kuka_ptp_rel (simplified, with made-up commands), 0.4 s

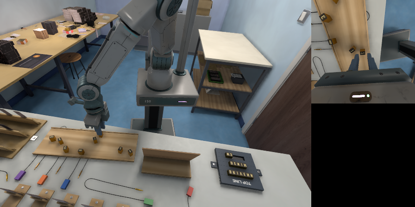R joints 4 36 -44 122 42 38 21, 379 -274 855, 0 -1 -100, -99 15 0, 25. Torso joints 495. Base. Camera 793 -91 1381, -74 8 -66, 6 100 6

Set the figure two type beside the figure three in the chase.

PTP_REL {A1 1.00, A2 1.69, A3 1.37, A4 0.12, A5 2.41, A6 -1.38, A7 -1.87}
